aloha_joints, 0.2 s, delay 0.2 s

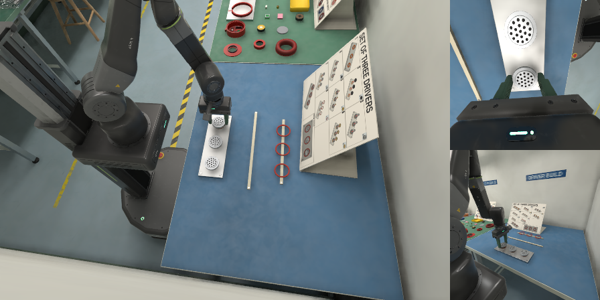R joints -28 43 119 -1 18 119, 377 94 39, 0 0 -100, -100 0 0, 53. Torso joints 493. Base. Camera 551 -449 840, -14 46 -88, 99 13 -9
[-0.490, 0.759, 2.072, -0.016, 0.310, 2.071, 0.49, 0.493, 0.000, 0.000, 0.000]

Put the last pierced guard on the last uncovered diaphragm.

[-0.488, 0.764, 2.070, -0.016, 0.306, 2.068, 0.43, 0.493, 0.000, 0.000, 0.000]
